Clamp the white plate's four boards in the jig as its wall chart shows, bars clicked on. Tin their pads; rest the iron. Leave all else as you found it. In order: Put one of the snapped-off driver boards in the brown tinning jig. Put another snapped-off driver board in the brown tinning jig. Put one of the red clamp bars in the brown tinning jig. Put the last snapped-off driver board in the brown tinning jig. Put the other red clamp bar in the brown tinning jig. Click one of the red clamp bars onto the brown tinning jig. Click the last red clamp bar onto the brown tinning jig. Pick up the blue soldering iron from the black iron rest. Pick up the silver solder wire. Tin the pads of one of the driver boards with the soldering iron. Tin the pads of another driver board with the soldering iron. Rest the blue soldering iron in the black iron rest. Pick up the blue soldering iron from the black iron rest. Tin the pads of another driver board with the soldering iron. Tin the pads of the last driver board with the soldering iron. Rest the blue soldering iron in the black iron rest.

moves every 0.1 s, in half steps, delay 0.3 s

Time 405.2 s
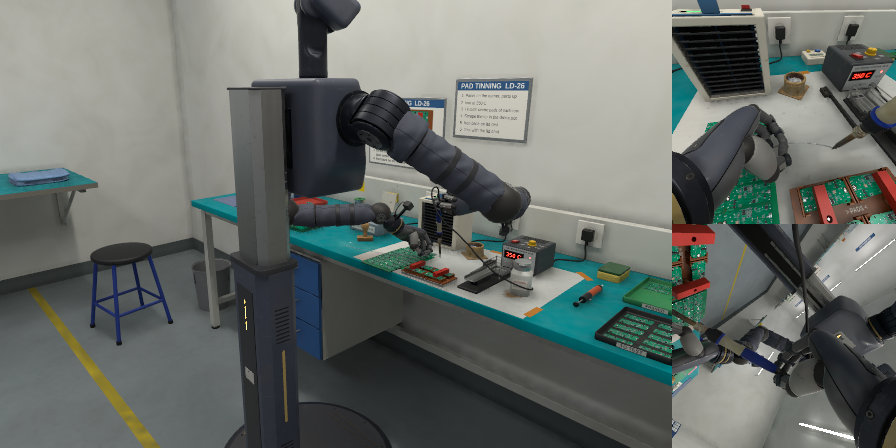C516 R577582605435498576425514435005t514534625i523554626m506553626r490543556l478541551e592562518 L576635630544581461434500425000t517458607i519449608m507455562r490457556l478458551e457595628

R470498500
R448496500
R455496488
R471498474
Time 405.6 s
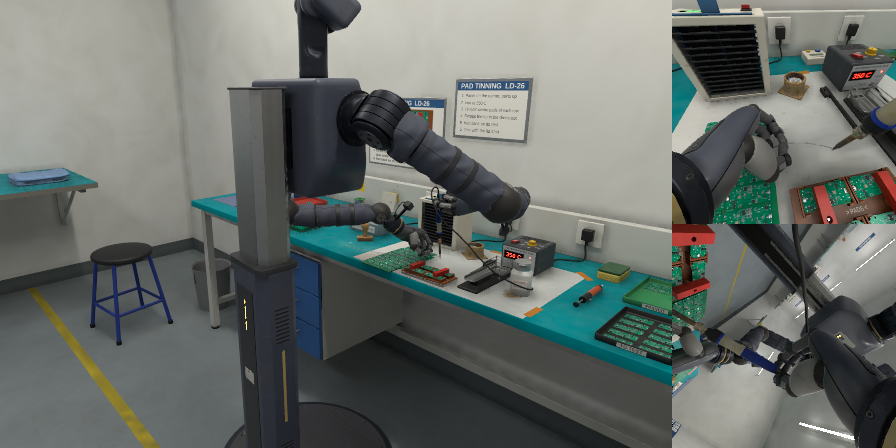C516 R576583605435498576425514435005t514534625i523554626m506553626r490543556l478541551e592562517 L576635630544581461434500425000t517458607i519449608m507455562r490457556l478458551e457595628

R479502462
R479502458
R478502455t500523491i498489496
R478502457
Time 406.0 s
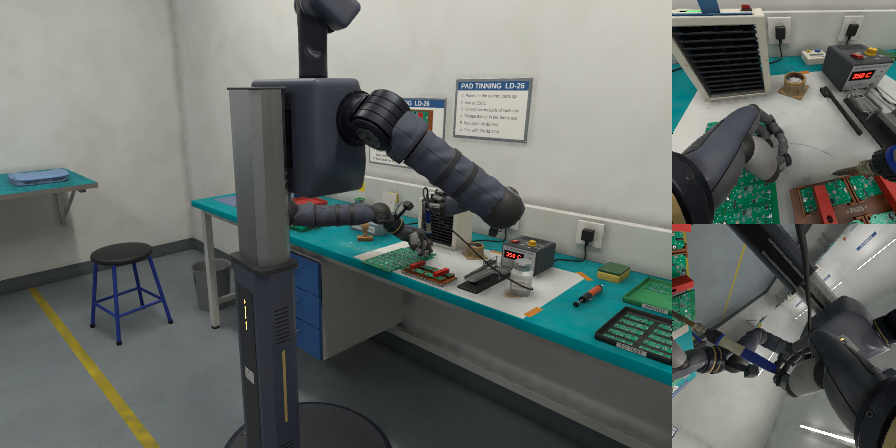C516 R568582602435499576425514435005t514534625i523554626m506553626r490543556l478541551e591564511 L576635630544581461434500425000t517458607i519449608m507455562r490457556l478458551e457595628

R481506463
R485510472
R490516484t503524491i497487495m499488494
R497518494
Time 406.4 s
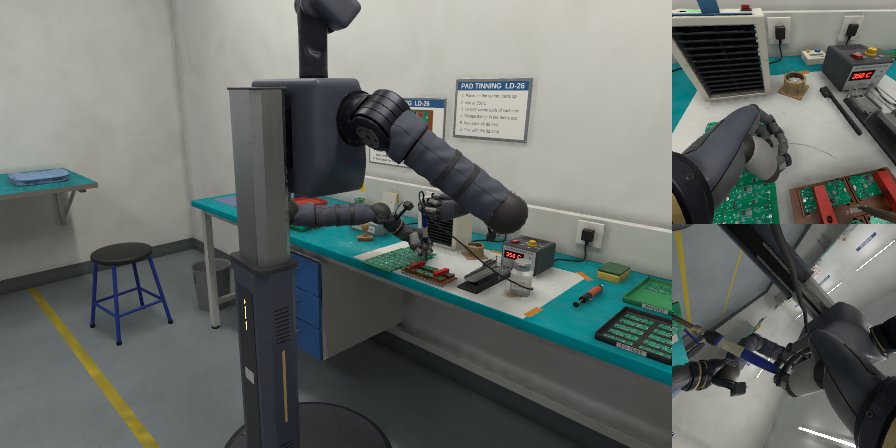C516 R563583593435498576425514436005t514534625i524554626m506554626r490543556l478541551e589563501 L576635630544581461434500425000t517458607i519449608m507455562r490457556l478458551e457595628

R498512499
hold
hold
R500500500
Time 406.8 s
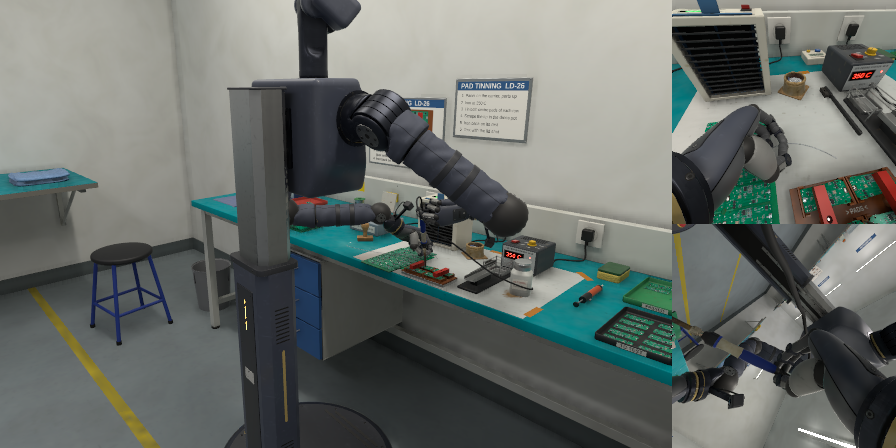C516 R562586590435498576425514436005t515534625i524554626m508553626r490543556l478541551e588564497 L576635630544581461434500425000t517458607i519449608m507455562r490457556l478458551e457595628

hold
hold
hold
hold
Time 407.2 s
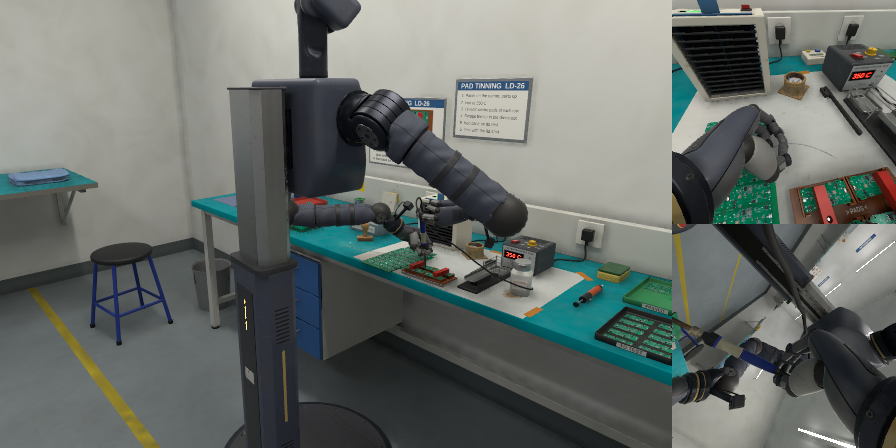C516 R562586590435498576425514435005t515534625i524554626m508553626r490543556l478541551e588564497 L576635630544581461434500425000t517458607i519449608m507455562r490457556l478458551e457595628

hold
hold
hold
hold
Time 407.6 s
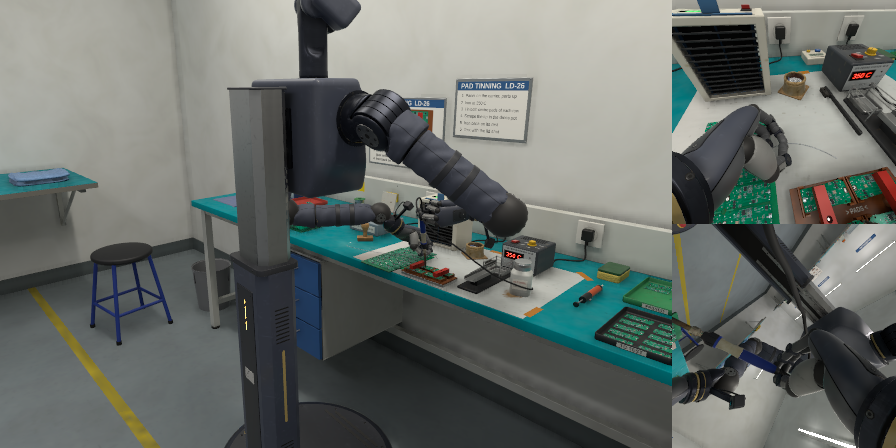C516 R562586590435498576425514435005t515534625i524554626m508553626r490543556l478541551e588564497 L576635630544581461434500425000t517458607i519449608m507455562r490457556l478458551e457595628

R503486504
R506472510
R513478527
R522492543
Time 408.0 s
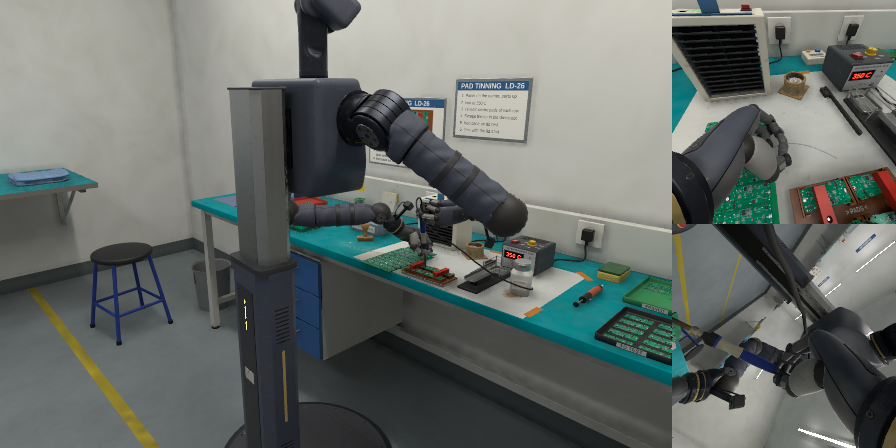C516 R562586590435498576425514435005t515534625i524554626m508553626r490543556l478541551e588564497 L576635630544581461434500425000t517458607i519449608m507455562r490457556l478458551e457595628

R527500552
R529500553
R522500545
R516500533
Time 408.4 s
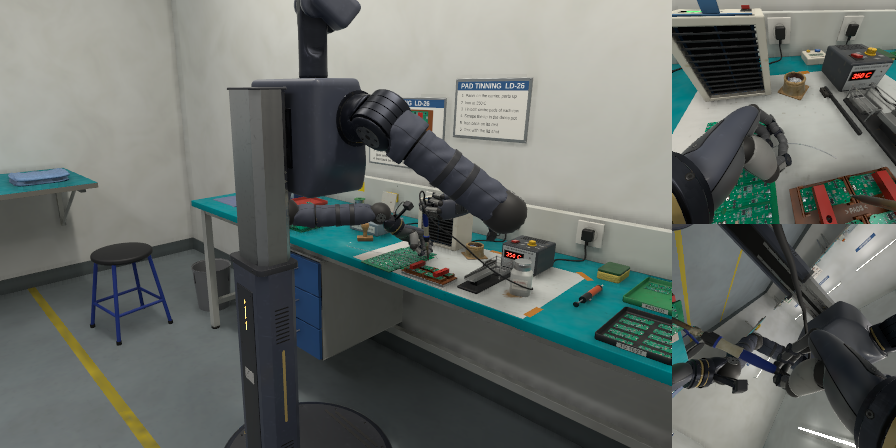C516 R565583596434498575425514435005t515534625i524554626m508553626r490543556l478541551e590564502 L576635630544581461434500425000t517458607i519449608m507455562r490457556l478458551e457595628

R509500518
R503500506
hold
hold
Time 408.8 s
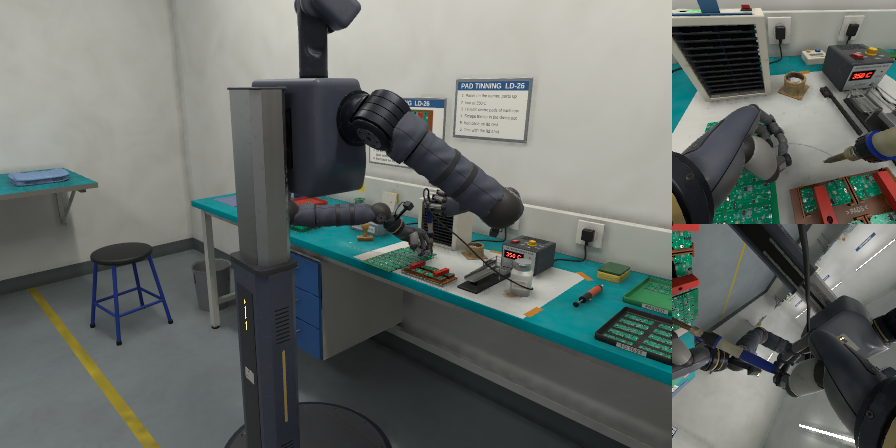C516 R570583605434498575425514435005t515534625i524554626m508553626r490543556l478541551e591564513 L576635630544581461434500425000t517458607i519449608m507455562r490457556l478458551e457595628

hold
hold
hold
hold
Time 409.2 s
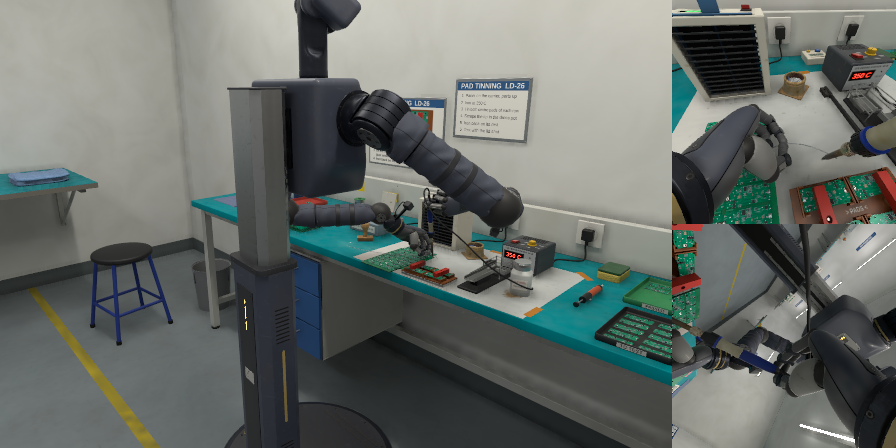C516 R570583605434498576425514435005t515534625i524554626m508553626r490543556l478541551e591564514 L576635630544581461434500425000t517458607i519449608m507455562r490457556l478458551e457595628

R519500494
R535500489
R527500492
R505500498
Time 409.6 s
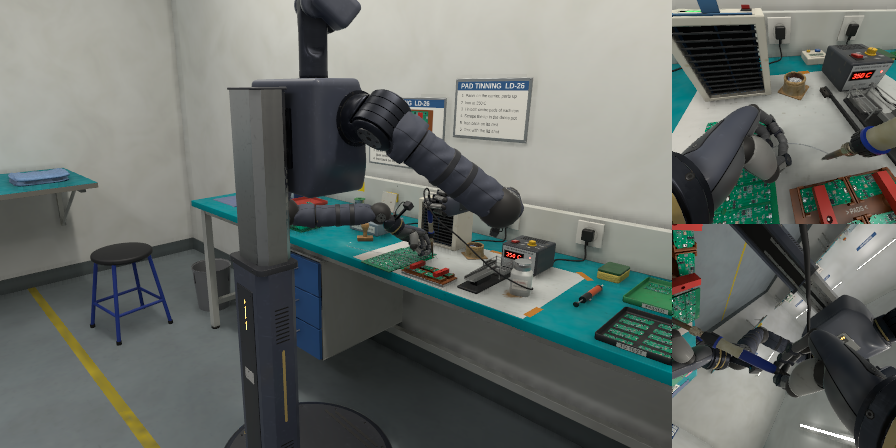C516 R570583605434498576425514435005t515534625i524554626m508553626r490543556l478541551e591564514 L576635630544581461434500425000t517458607i519449608m507455562r490457556l478458551e457595628

R474498502
R453496500
R457498487e495502470
R474500473e499496463
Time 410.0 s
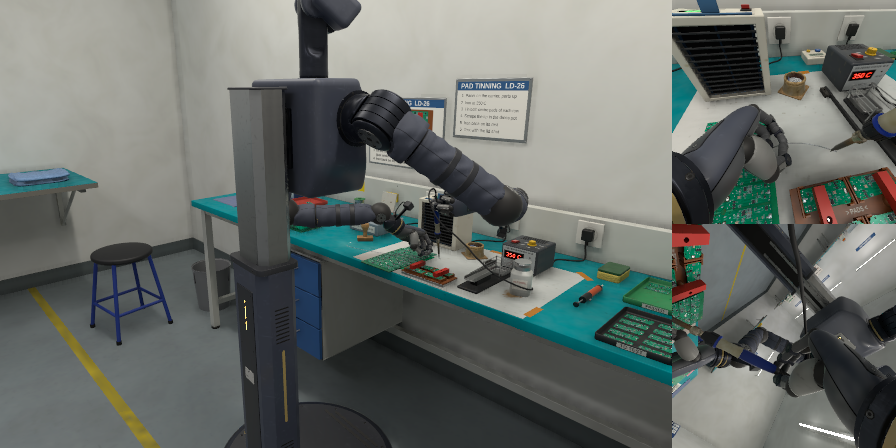C516 R574583604435498576425514435005t515534625i524554626m508553626r490543556l478541551e592563515 L576635630544581461434500425000t517458607i519449608m507455562r490457556l478458551e457595628

R479502462
R478502457
R478500455
R478502457
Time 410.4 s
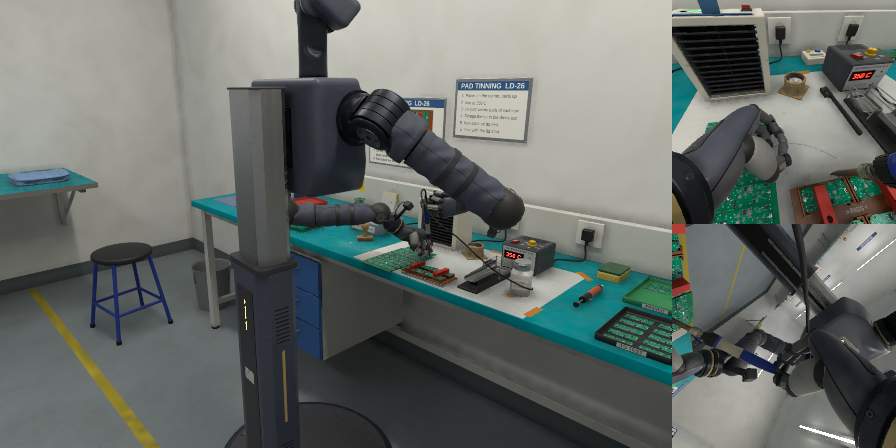C516 R566583600435499576425514436005t515534625i524554626m508553626r490543556l478541551e591564509 L576635630544581461434500425000t517458607i519449608m507455562r490457556l478458551e457595628

R481506463
R485510472
R490516484
R497518494
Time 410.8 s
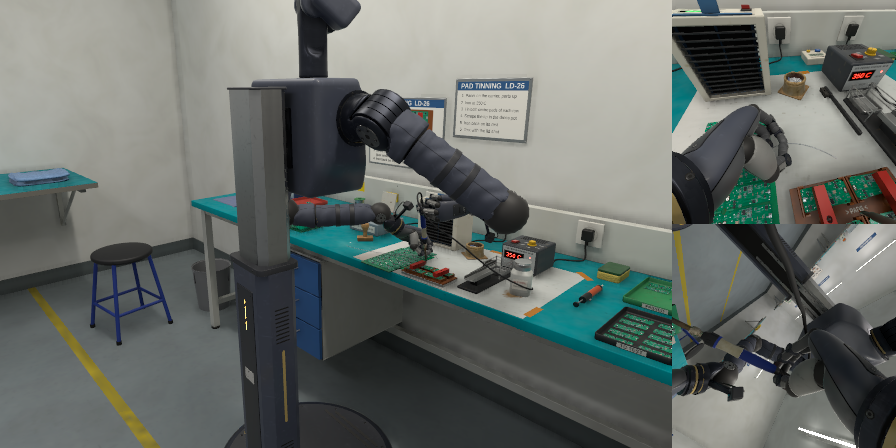C516 R562583591435498576425514436005t515534625i524554626m508553626r490543556l478541551e589563499 L576635630544581461434500425000t517458607i519449608m507455562r490457556l478458551e457595628

R498512499
hold
hold
R500500500
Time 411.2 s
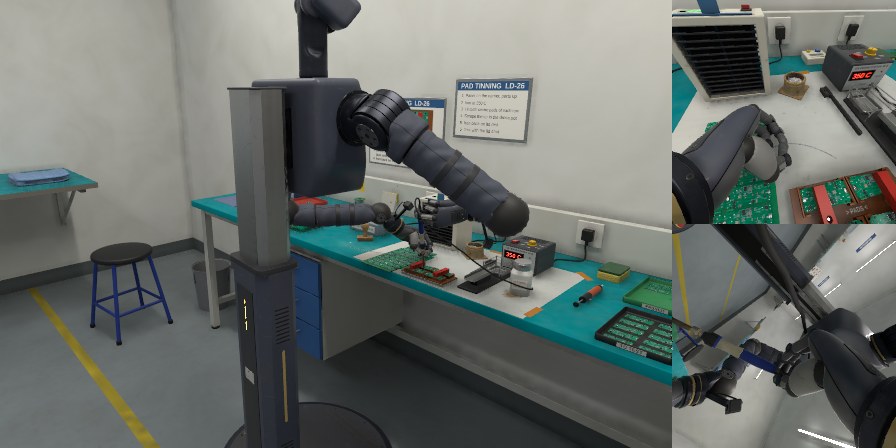C516 R560586588435498576425514436005t515534625i524554626m508553626r490543556l478541551e588563495 L576635630544581461434500425000t517458607i519449608m507455562r490457556l478458551e457595628

hold
hold
hold
hold
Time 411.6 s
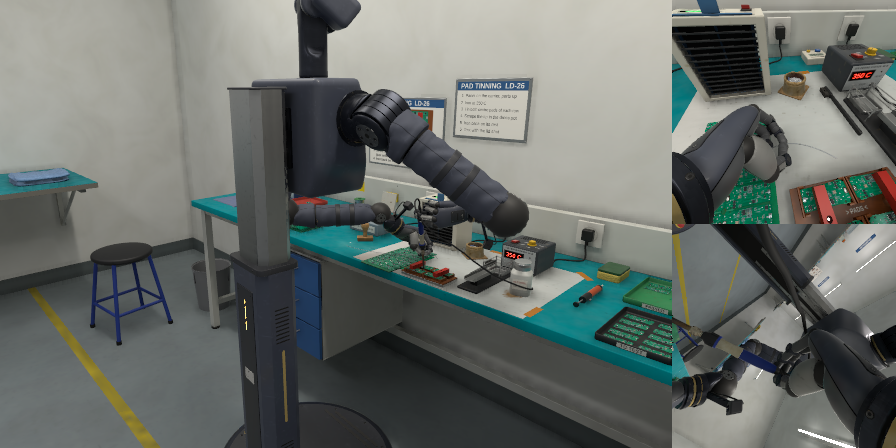C516 R560587588435498576425514435005t515534625i524554626m508553626r490543556l478541551e588563496 L576635630544581461434500425000t517458607i519449608m507455562r490457556l478458551e457595628

hold
hold
hold
hold
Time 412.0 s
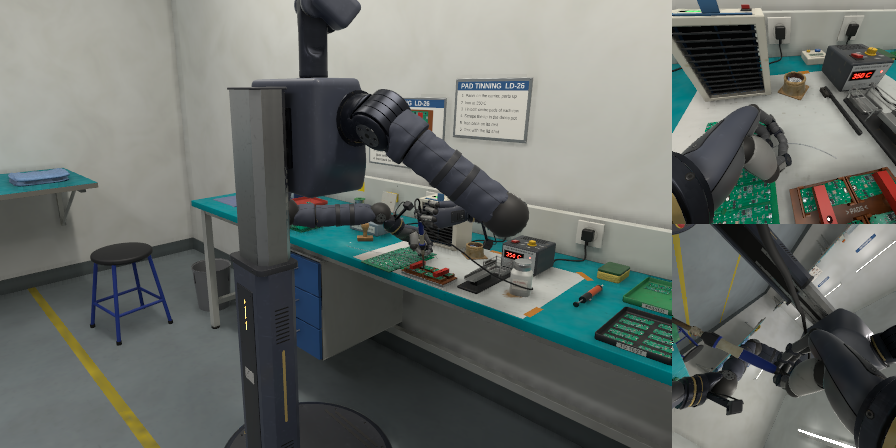C516 R560587588435498576425514435005t515534625i524554626m508553626r490543556l478541551e588563496 L576635630544581461434500425000t517458607i519449608m507455562r490457556l478458551e457595628

hold
hold
hold
hold
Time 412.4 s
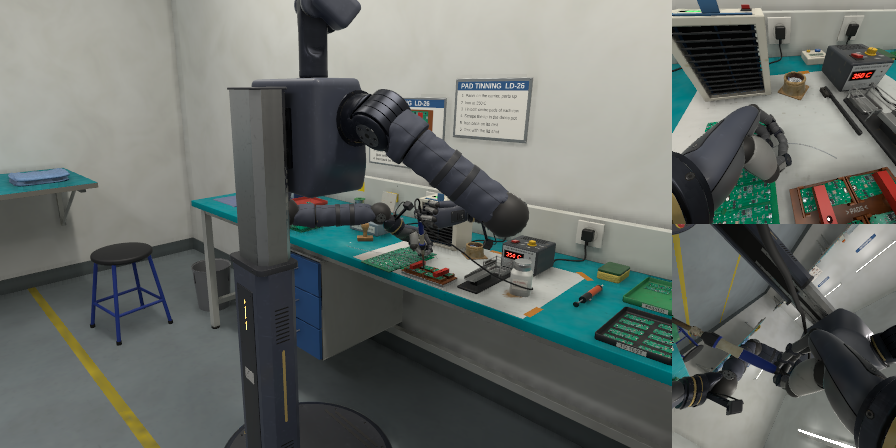C516 R560587588435498576425514435005t515534625i524554626m508553626r490543556l478541551e588563496 L576635630544581461434500425000t517458607i519449608m507455562r490457556l478458551e457595628

hold
hold
hold
hold
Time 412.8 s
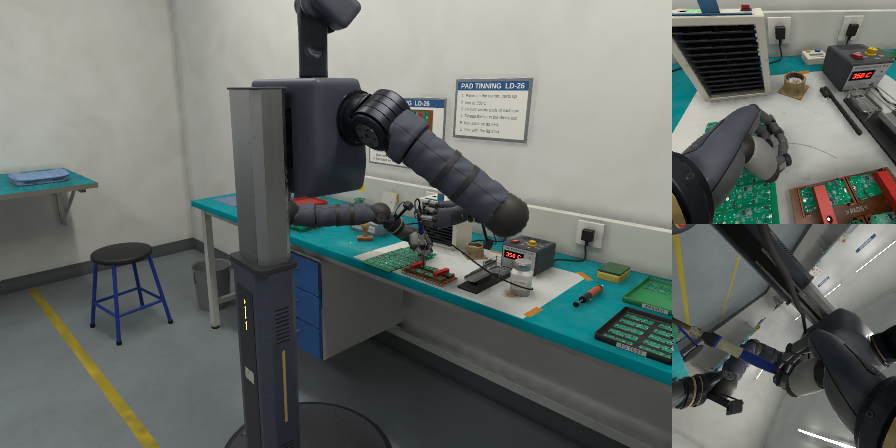C516 R560587588435498576425514435005t515534625i524554626m508553626r490543556l478541551e588563496 L576635630544581461434500425000t517458607i519449608m507455562r490457556l478458551e457595628

hold
hold
hold
hold
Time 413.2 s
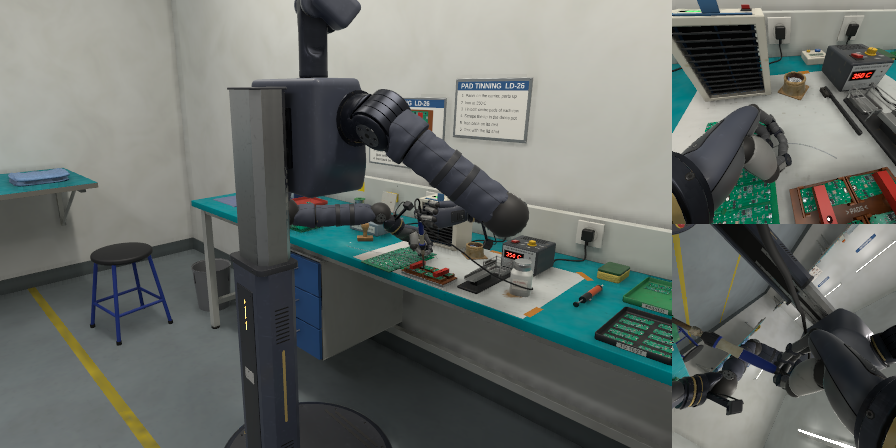C516 R560587588435498576425514435005t515534625i524554626m508553626r490543556l478541551e588563496 L576635630544581461434500425000t517458607i519449608m507455562r490457556l478458551e457595628

hold
hold
hold
hold
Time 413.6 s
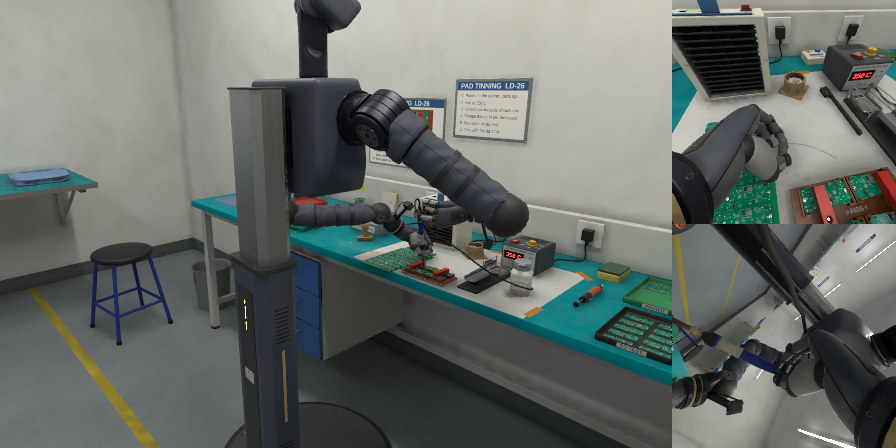C516 R560587588435498576425514435005t515534625i524554626m508553626r490543556l478541551e588563496 L576635630544581461434500425000t517458607i519449608m507455562r490457556l478458551e457595628

hold
hold
hold
hold
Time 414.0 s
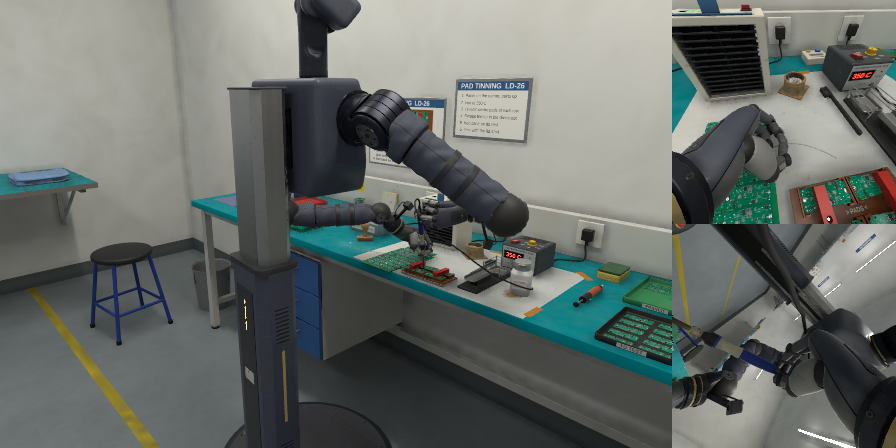C516 R560587588435498576425514435005t515534625i524554626m508553626r490543556l478541551e588563496 L576635630544581461434500425000t517458607i519449608m507455562r490457556l478458551e457595628

hold
hold
R503484504
R504472509
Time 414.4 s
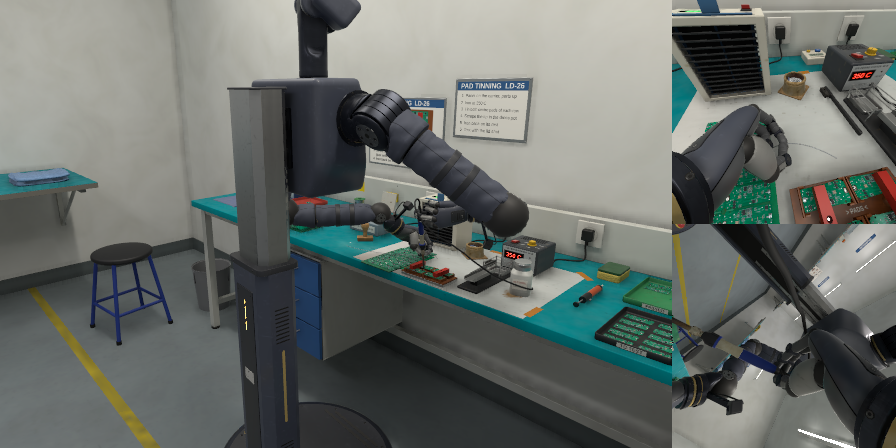C516 R560587588435498576425514435005t515534625i524554626m508553626r490543556l478541551e588563496 L576635630544581461434500425000t517458607i519449608m507455562r490457556l478458551e457595628

R514478525
R523492542
R527498552
R527500552
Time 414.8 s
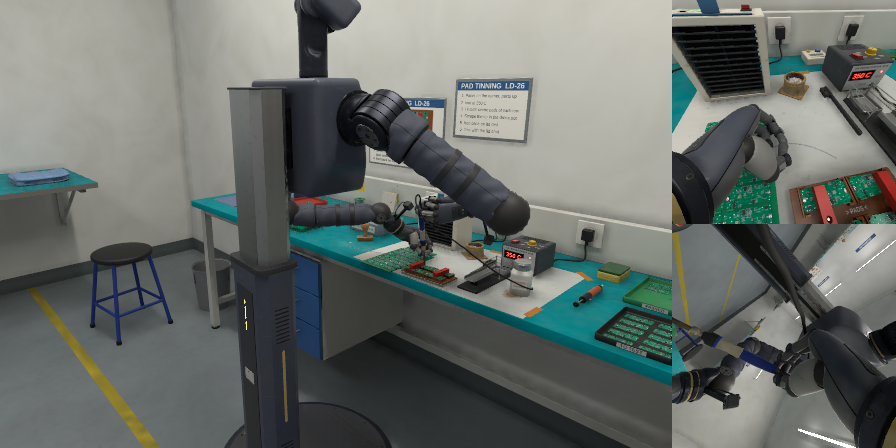C516 R561583589435498576425514435005t515534625i524554626m508553626r490543556l478541551e588563496 L576635630544581461434500425000t517458607i519449608m507455562r490457556l478458551e457595628

R522500543
R517500532
R509500518
R503500506
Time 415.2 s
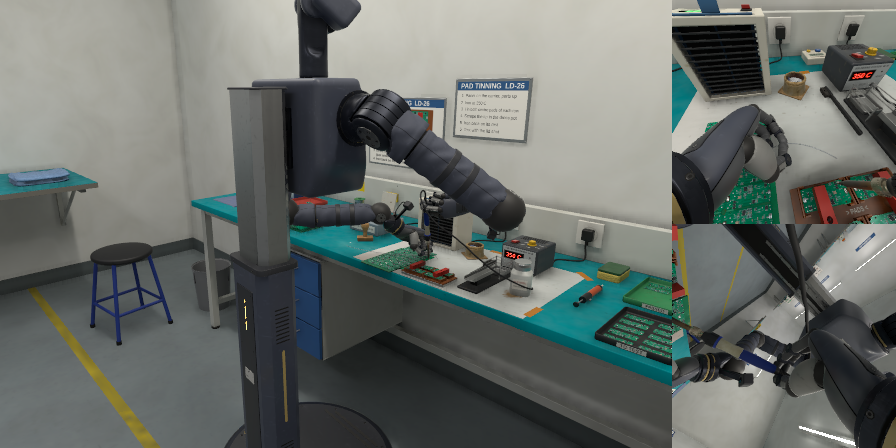C516 R567583600434498575425514435005t515534625i524554626m508553626r490543556l478541551e590564507 L576635630544581461434500425000t517458607i519449608m507455562r490457556l478458551e457595628

hold
hold
hold
hold
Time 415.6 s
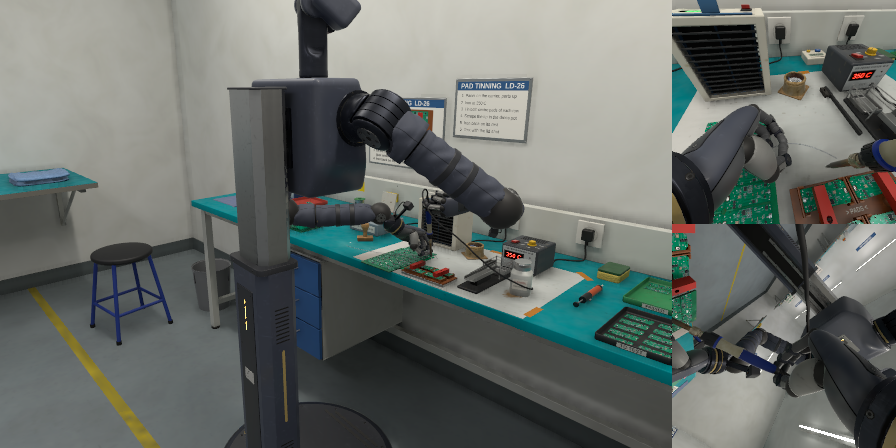C516 R568583603434498575425514435005t515534625i524554626m508553626r490543556l478541551e591564512 L576635630544581461434500425000t517458607i519449608m507455562r490457556l478458551e457595628

hold
hold
hold
hold
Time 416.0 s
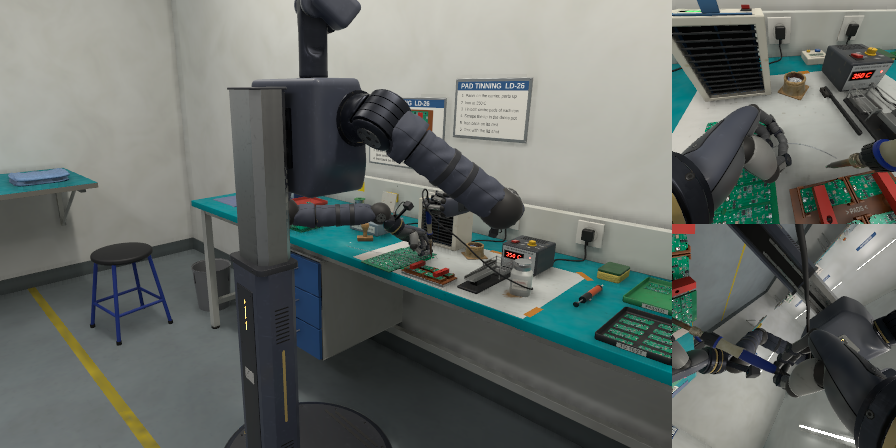C516 R568583603435498576425514435005t515534625i524554626m508553626r490543556l478541551e591564512 L576635630544581461434500425000t517458607i519449608m507455562r490457556l478458551e457595628

R522500500
R541500499
R532498499
R507498499
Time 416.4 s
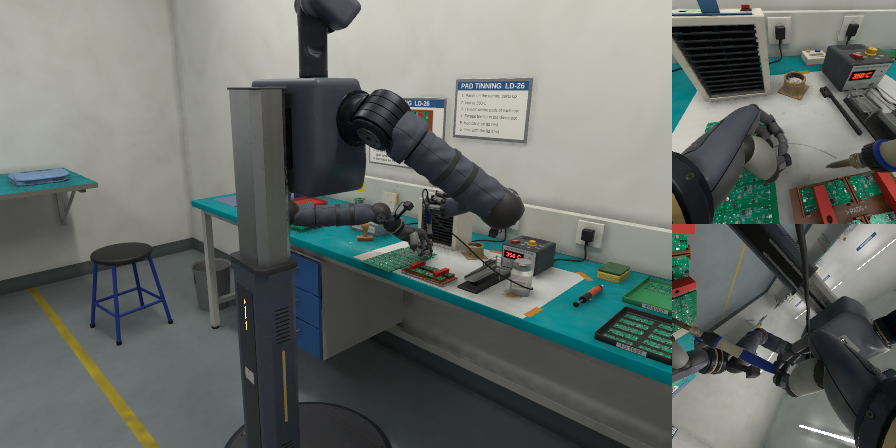C516 R569583603434498576425514435005t515534625i524554626m508553626r490543556l478541551e591564512 L576635630544581461434500425000t517458607i519449608m507455562r490457556l478458551e457595628

R474498502
R453496500
R455498483
R468500463
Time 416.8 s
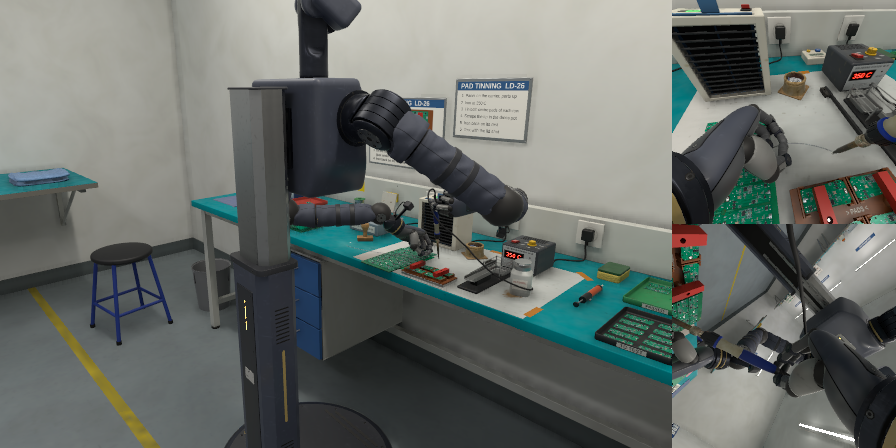C516 R574583603435498576425514435005t515534625i524554626m508553626r490543556l478541551e592563514 L576635630544581461434500425000t517458607i519449608m507455562r490457556l478458551e457595628

R474502450
R473502448
R474504450
R476508456
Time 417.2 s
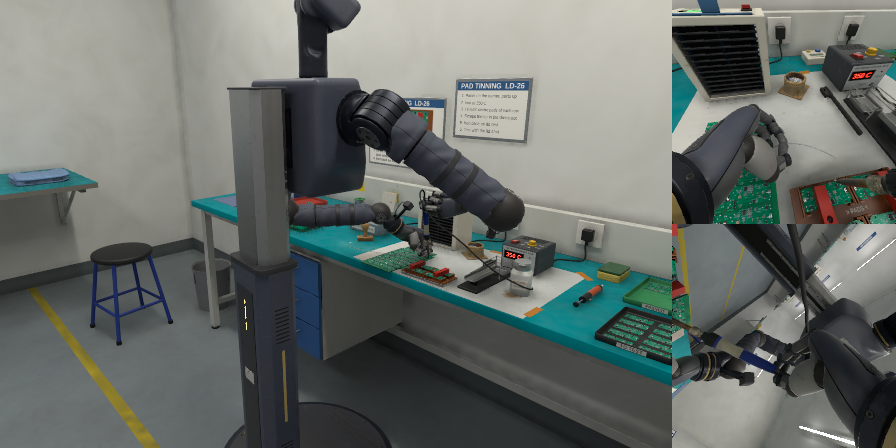C516 R565583598435499576425514435005t515534625i524554626m508553626r490543556l478541551e590564507 L576635630544581461434500425000t517458607i519449608m507455562r490457556l478458551e457595628

R485516472
R495522488
R499516497
hold
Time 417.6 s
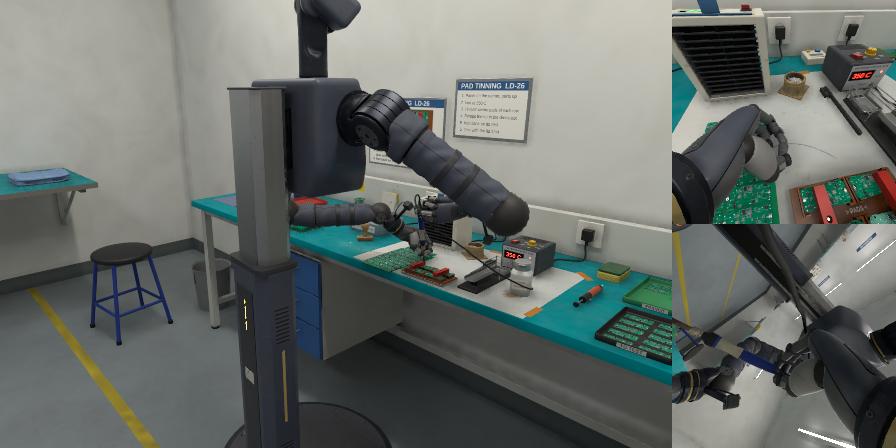C516 R560584588435498576425514436005t515534625i524554626m508553626r490543556l478541551e588563496 L576635630544581461434500425000t517458607i519449608m507455562r490457556l478458551e457595628

hold
hold
hold
hold
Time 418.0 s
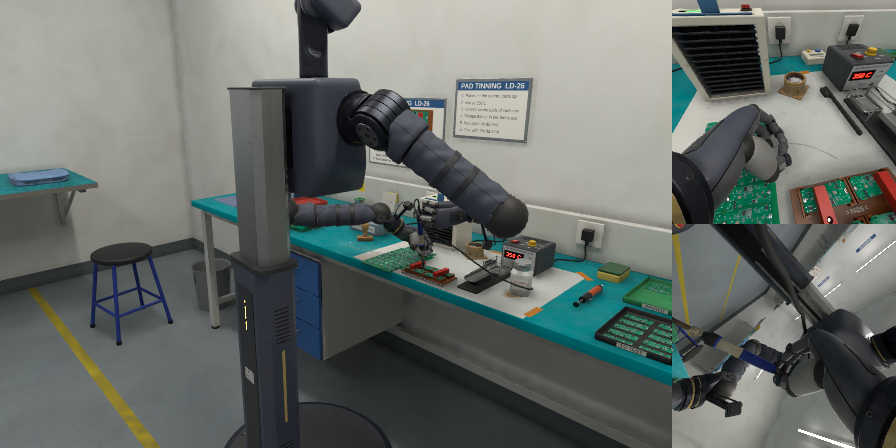C516 R559587588435498576425514435005t515534625i524554626m508553626r490543556l478541551e587564495 L576635630544581461434500425000t517458607i519449608m507455562r490457556l478458551e457595628

hold
hold
hold
hold
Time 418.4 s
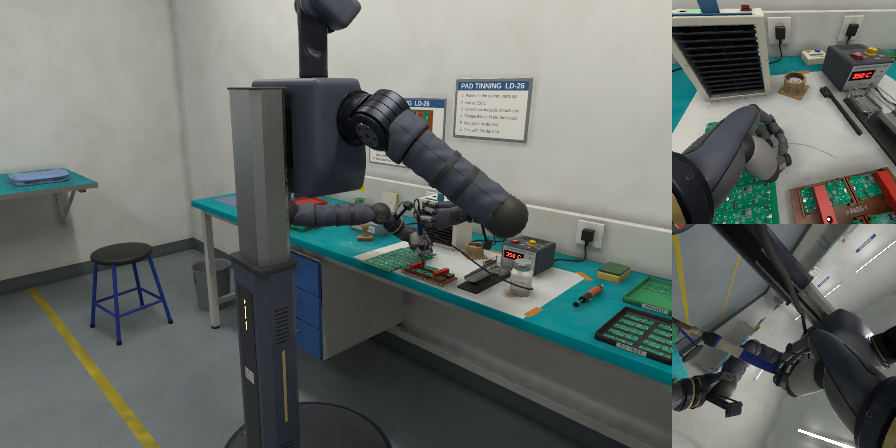C516 R559587588435498576425514435005t515534625i524554626m508553626r490543556l478541551e587564495 L576635630544581461434500425000t517458607i519449608m507455562r490457556l478458551e457595628

hold
hold
hold
hold
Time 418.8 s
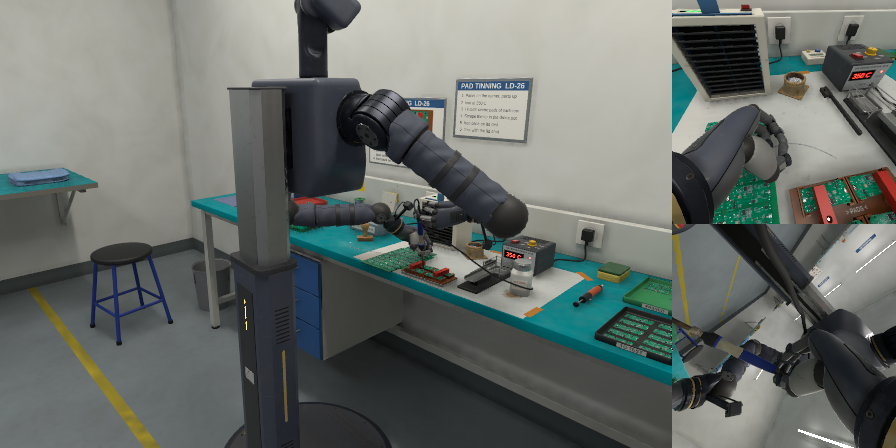C516 R559587588435498576425514435005t515534625i524554626m508553626r490543556l478541551e587564495 L576635630544581461434500425000t517458607i519449608m507455562r490457556l478458551e457595628

hold
hold
hold
hold
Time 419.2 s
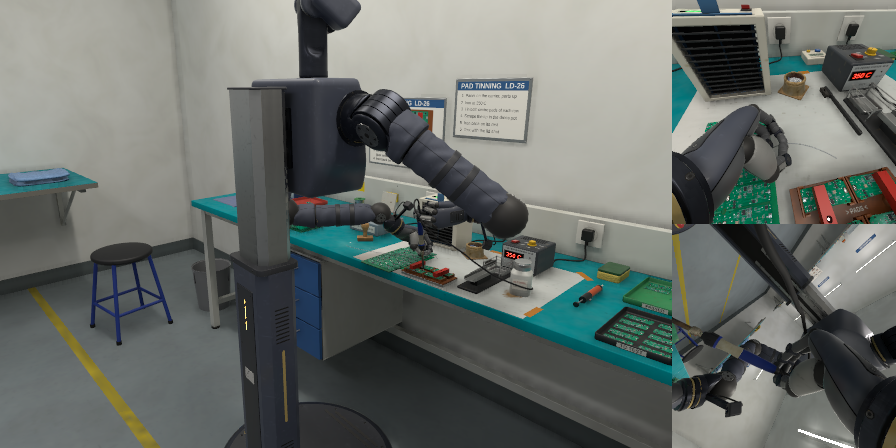C516 R559587588435498576425514435005t515534625i524554626m508553626r490543556l478541551e587564495 L576635630544581461434500425000t517458607i519449608m507455562r490457556l478458551e457595628

hold
hold
hold
hold
